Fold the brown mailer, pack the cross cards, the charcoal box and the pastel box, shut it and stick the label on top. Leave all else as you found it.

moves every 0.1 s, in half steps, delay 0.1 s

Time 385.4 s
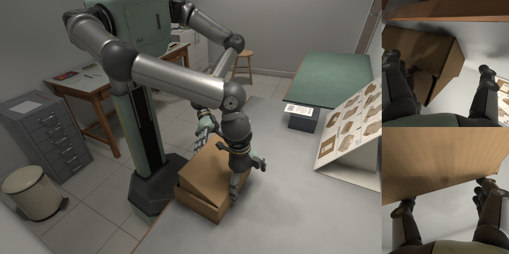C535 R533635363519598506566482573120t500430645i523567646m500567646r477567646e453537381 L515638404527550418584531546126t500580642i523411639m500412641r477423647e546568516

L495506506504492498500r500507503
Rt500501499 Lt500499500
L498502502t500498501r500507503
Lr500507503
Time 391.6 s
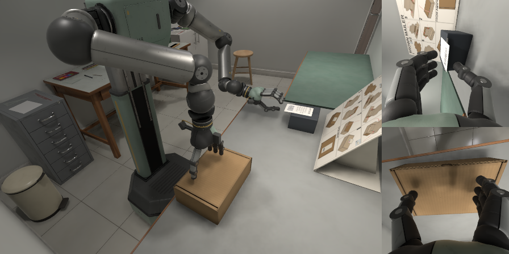C535 R500623374500600500557500582118t500431645i523567646m500567646r477567646e433521370 L596630470583521449482598511032t500526645i523476646m500476646r477476646e540576571

R481480437 L533504478
R481482435498500502500 L519502488
R479482435496500504500 L504498496
R479482437e502486502
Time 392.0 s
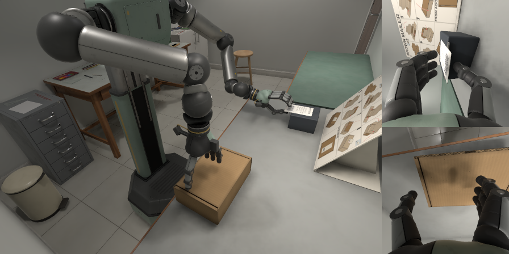C535 R497619360498600498558503582119t500430645i523567646m500567646r477567646e430518369 L603632465583521449482598511032t500526645i523476646m500476646r477476646e541577567

R481482439496500502500t500501500
R481480437496500502500
R481482437496500502500
R481482435496500504500
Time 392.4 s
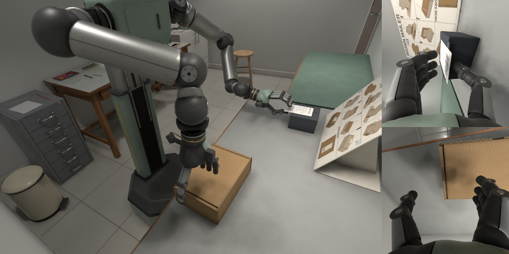C535 R493615346497600495558506581118t500431645i523567646m500567646r477567646e429516369 L603632465583521449482598511032t500526645i523476646m500476646r477476646e542576567

R482484442
R490488467
R493496489
R496498500498500500500
